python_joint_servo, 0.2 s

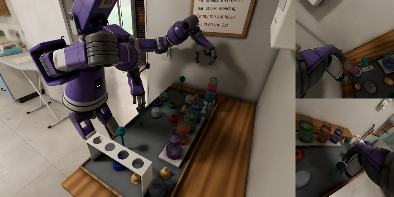R joints 127 4 -109 125 84 -100 163, 339 0 1033, 0 1 -100, 71 -71 0, 29, tips 15 25 124, 24 69 125, 6 69 125, -10 40 66. L joints 83 62 -33 99 60 -94 31, 528 373 1174, 0 0 -100, -99 -17 0, 54, tips 15 -12 124, 24 -81 126, 6 -81 126, -10 -40 66. Torso joints 486. Base. Camera 733 -527 1477, -47 71 -53, 84 54 -2
right.servo_j([2.217, 0.070, -1.906, 2.173, 1.472, -1.751, 2.839])
right.gripper.move(0.029)
right.move_thumb(0.015, 0.025, 0.124)
right.move_index(0.024, 0.069, 0.125)
right.move_middle(0.006, 0.069, 0.125)
right.move_ring(-0.010, 0.040, 0.066)
left.servo_j([1.448, 1.081, -0.581, 1.736, 1.045, -1.640, 0.543])
left.gripper.move(0.054)
left.move_thumb(0.015, -0.012, 0.124)
left.move_index(0.024, -0.081, 0.126)
left.move_middle(0.006, -0.081, 0.126)
left.move_ring(-0.010, -0.040, 0.066)
torso.move(0.486)
base.move(0.000, 0.000, 0.000)

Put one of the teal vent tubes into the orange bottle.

right.servo_j([2.202, 0.059, -1.923, 2.166, 1.458, -1.750, 2.846])
right.gripper.move(0.023)
right.move_thumb(0.015, 0.029, 0.124)
right.move_index(0.024, 0.067, 0.125)
right.move_middle(0.006, 0.066, 0.125)
